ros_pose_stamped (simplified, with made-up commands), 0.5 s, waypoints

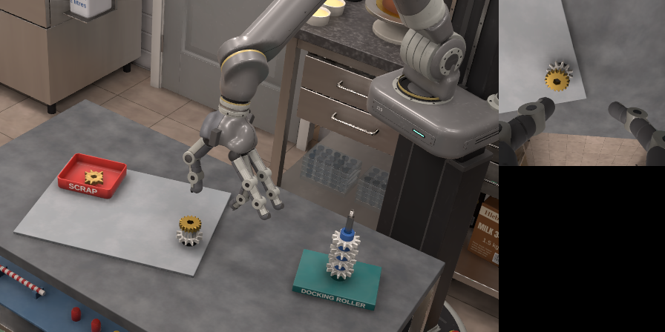R 679 1 157, 20 8 -98, -37 93 0, 68, tips 0 -46 176, 30 125 157, 0 44 178, -30 124 157. Camera 1533 1015 1154, -56 -60 -57, -78 62 10
pose: {position: {x: 0.6785, y: 0.0007, z: 0.1568}, orientation: {x: -0.185, y: 0.977, z: 0.022, w: 0.107}}
gripper: {position: 0.0675}
thumb: {thumb_x: 0.0000, thumb_y: -0.0464, thumb_z: 0.1756}
index: {index_x: 0.0303, index_y: 0.1245, index_z: 0.1569}
middle: {middle_x: 0.0000, middle_y: 0.0444, middle_z: 0.1779}
ring: {ring_x: -0.0303, ring_y: 0.1245, ring_z: 0.1570}

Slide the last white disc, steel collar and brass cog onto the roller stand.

pose: {position: {x: 0.7077, y: -0.0380, z: 0.0981}, orientation: {x: -0.185, y: 0.979, z: 0.017, w: 0.089}}
gripper: {position: 0.0681}
thumb: {thumb_x: 0.0000, thumb_y: -0.0463, thumb_z: 0.1757}
index: {index_x: 0.0303, index_y: 0.1238, index_z: 0.1576}
middle: {middle_x: 0.0000, middle_y: 0.0442, middle_z: 0.1780}
ring: {ring_x: -0.0303, ring_y: 0.1238, ring_z: 0.1576}
